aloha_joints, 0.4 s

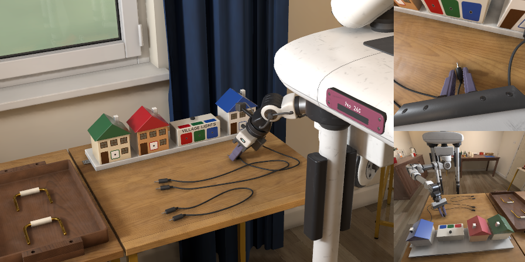R joints 67 91 -100 113 -106 48 23, 792 -25 16, 50 28 -82, 49 -87 0, 18. Torso joints 520. Base. Camera -672 776 878, 82 -38 -42, -44 -90 -4
[1.172, 1.593, -1.746, 1.979, -1.850, 0.832, 0.407, 0.16, 0.520, 0.000, 0.000, 0.000]

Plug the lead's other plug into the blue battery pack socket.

[1.171, 1.602, -1.735, 1.979, -1.833, 0.838, 0.403, 0.00, 0.520, 0.000, 0.000, 0.000]
